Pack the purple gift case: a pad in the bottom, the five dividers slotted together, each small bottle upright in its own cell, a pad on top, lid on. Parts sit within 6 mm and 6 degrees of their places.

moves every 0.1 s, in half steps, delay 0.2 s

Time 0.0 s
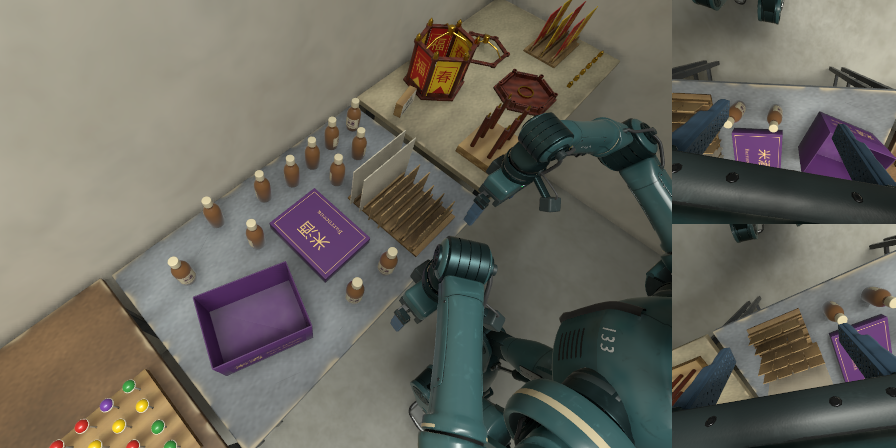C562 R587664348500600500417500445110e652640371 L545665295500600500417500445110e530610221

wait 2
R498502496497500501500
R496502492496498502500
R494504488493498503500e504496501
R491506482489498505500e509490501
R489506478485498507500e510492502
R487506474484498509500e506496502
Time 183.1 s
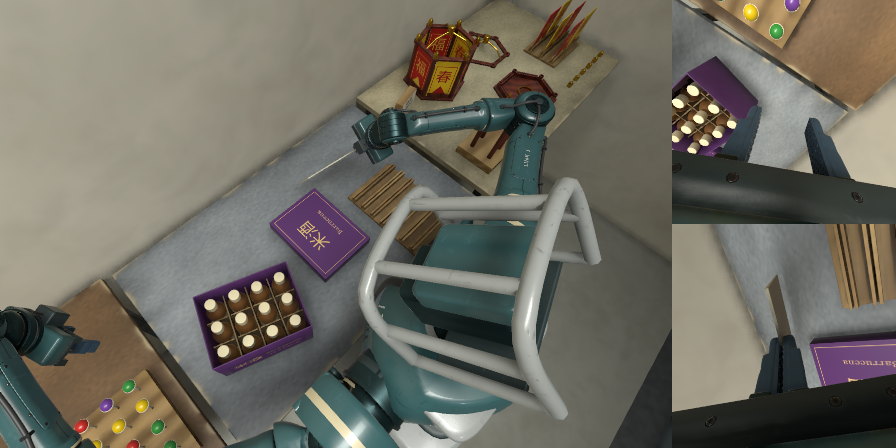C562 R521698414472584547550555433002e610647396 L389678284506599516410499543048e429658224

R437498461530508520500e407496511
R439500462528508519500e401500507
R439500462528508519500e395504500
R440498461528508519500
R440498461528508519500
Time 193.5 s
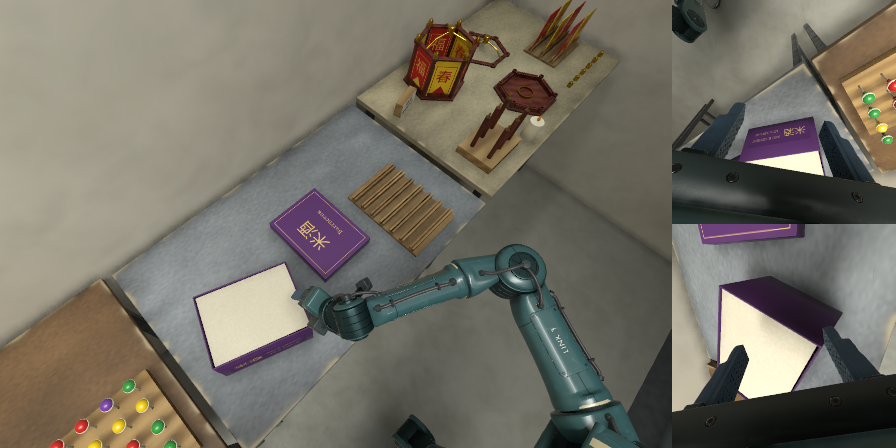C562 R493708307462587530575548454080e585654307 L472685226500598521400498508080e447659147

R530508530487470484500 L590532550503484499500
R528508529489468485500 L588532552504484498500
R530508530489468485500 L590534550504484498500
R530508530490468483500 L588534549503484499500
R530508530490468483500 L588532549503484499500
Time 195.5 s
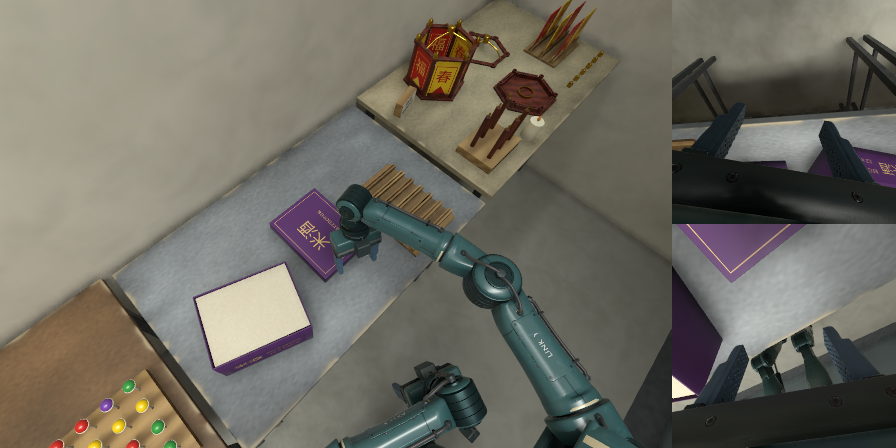C562 R520715335509597476592501538080e577659304 L550715269491597524408501461080e489668221

hold
B502498501
B504494504
B507490507
B509486509
B512483511
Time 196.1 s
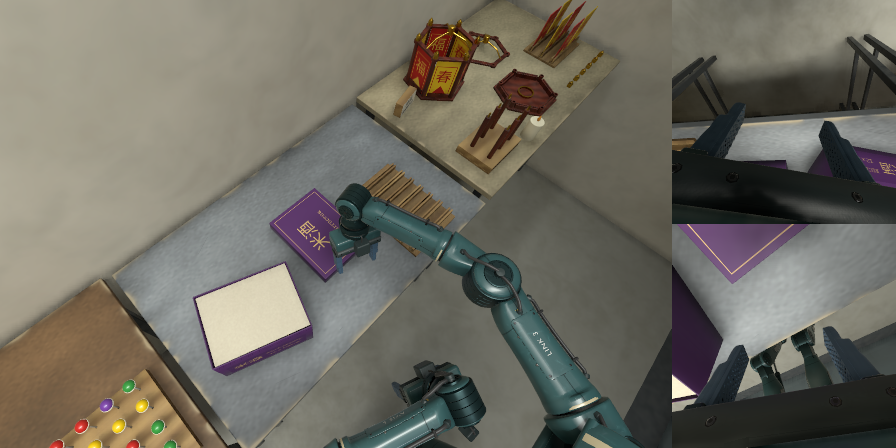C562 R520715336509597476592501539080e576659306 L550715270491597525408502460080e489668222

B515479514
B517476516
B519473518
B520470520
B522468522
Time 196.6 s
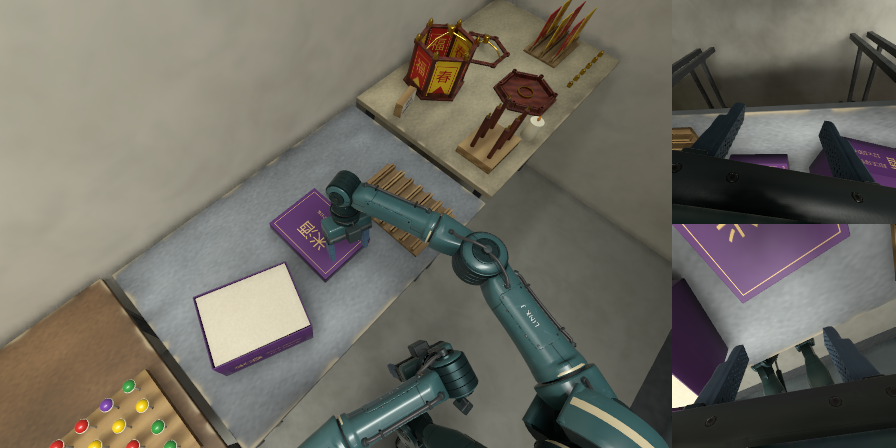C562 R514715347510597477590501544080e571659321 L548715283490597524410502456080e489668232

B524466523
B526465523
B526463524
B527462525
B527462526
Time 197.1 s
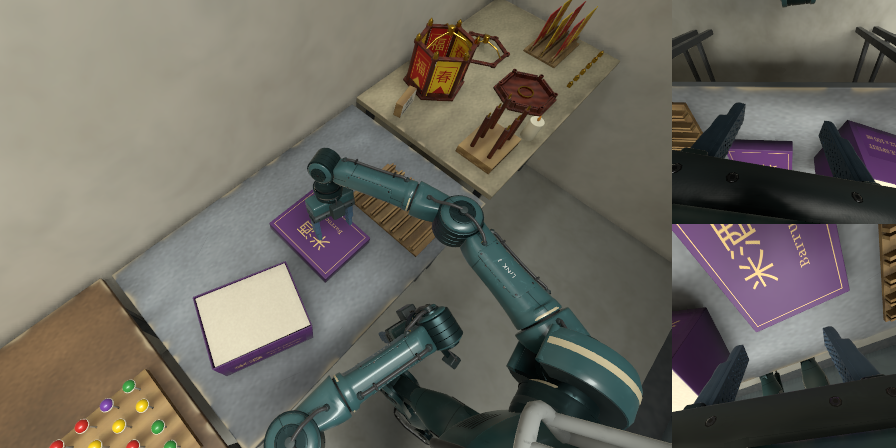C562 R505715361512597477586501550080e565659338 L544715300488597523414502449080e489668244

B527462526
B526463525
B526464524
B525465524
B524466523
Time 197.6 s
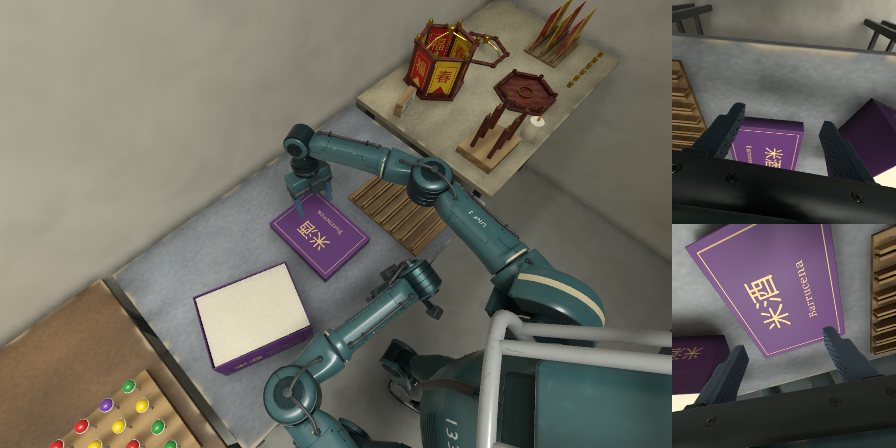C562 R492715379514597479581501558080e554659361 L536715321486597522419502441080e488668260

B522468521
B520471519
B518474518
B516477516
B514480513
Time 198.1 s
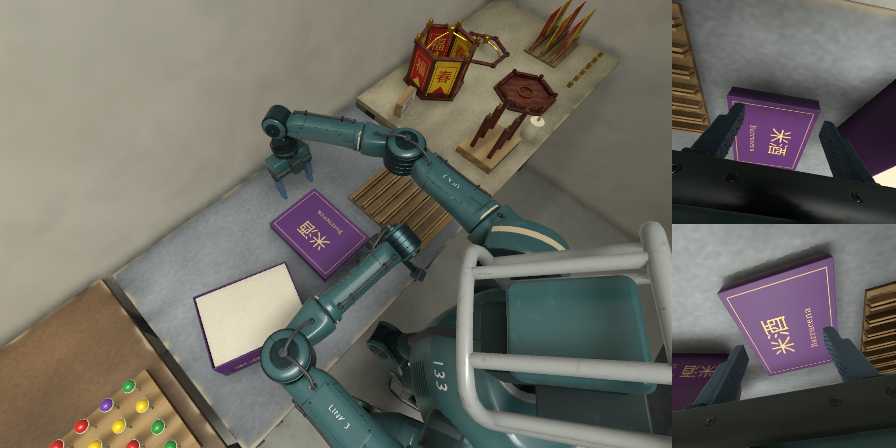C562 R479715394516597480576501565080e541659384 L528715341484597520425502434080e484668276

B512483511
B509487509
B506491506
B503495503
hold
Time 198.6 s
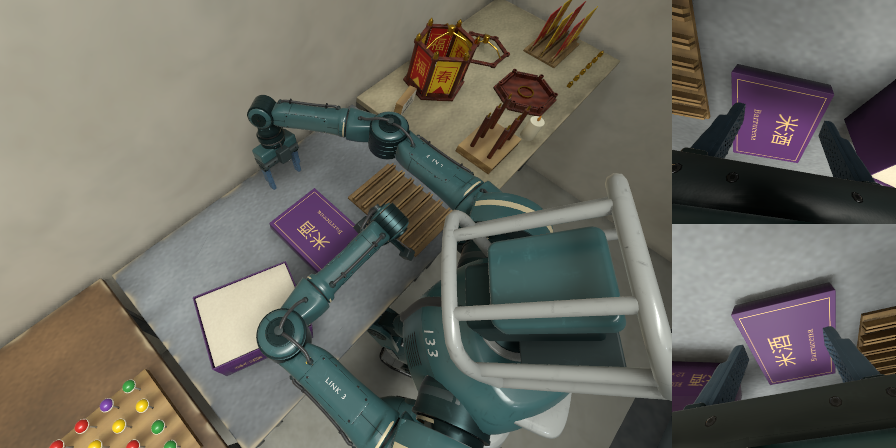C562 R472715400517597481573501568080e535659391 L523715349483597520428502431080e483668282

hold
hold
R500508500e500508500 L500508500e500508500
R500524500e500524500 L500524500e500524500
R500542500e500540500 L500540500e500540500
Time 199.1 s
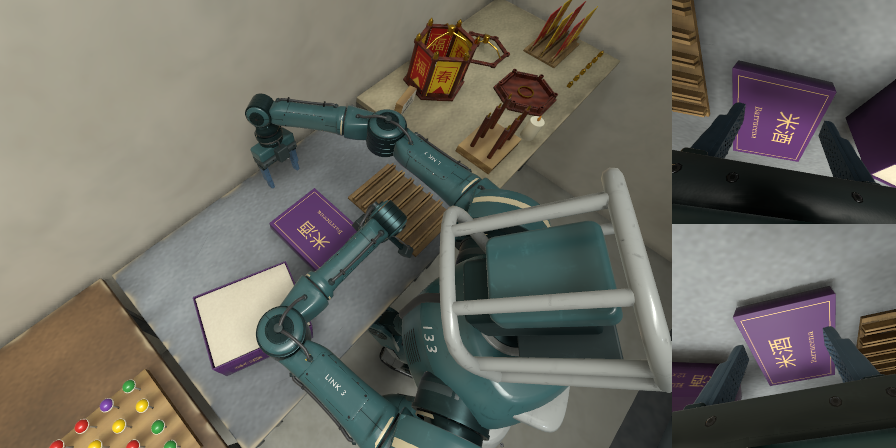C562 R471715401517597481573501569080e535659392 L523715350483597520428502431080e483668283

R500550500e500548500 L500550500e500548500
R500554500e500550500 L500554500e500550500
R500550500e500548500 L500550500e500548500
R500542500e500544500 L500542500e500542500
R500526500e500532500 L500526500e500532500
